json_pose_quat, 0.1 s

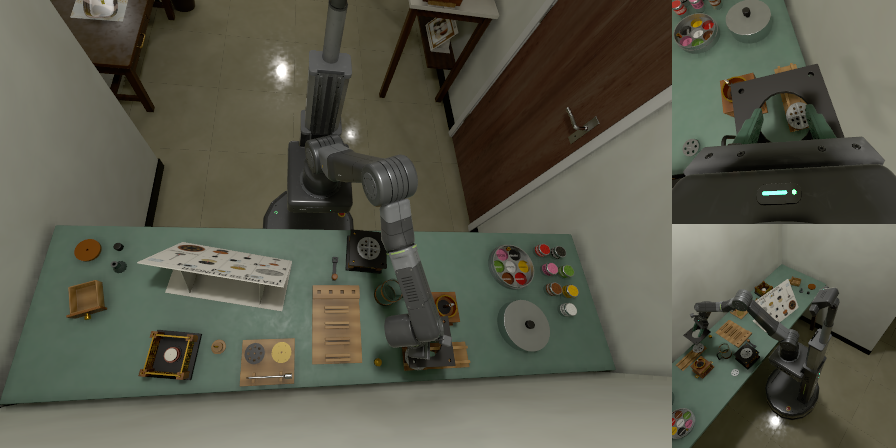R 682 308 1043, 12 66 -75, 98 -18 0, 61. Base. Camera 688 -121 2003, -37 15 -92, 4 99 14
{"arm": {"position": [0.682, 0.308, 1.043], "rotation": [0.229, -0.717, -0.599, -0.274], "gripper": 0.061}, "base": [0.000, 0.000, 0.000]}

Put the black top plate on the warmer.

{"arm": {"position": [0.672, 0.261, 1.071], "rotation": [0.230, -0.717, -0.599, -0.273], "gripper": 0.064}}
